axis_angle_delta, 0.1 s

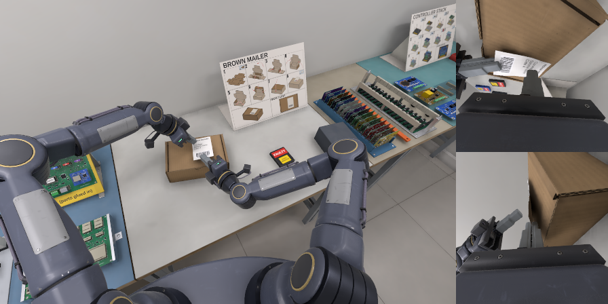R 535 -9 893, 87 47 -17, -15 -8 -98, 0. L 605 23 919, 18 -50 -85, 94 34 0, 0. Base. Head -10 52. Camera 48 -13 1544, 61 -11 -79, -17 -98 0

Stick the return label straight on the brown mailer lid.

right position: 0.0 0.0 -0.1; rotation: -0.26 0.96 0.13 0.1; gripper: 0.0
left position: -0.4 -1.7 -1.2
base: 0.0 0.0 0.0
head: -0.1 0.0
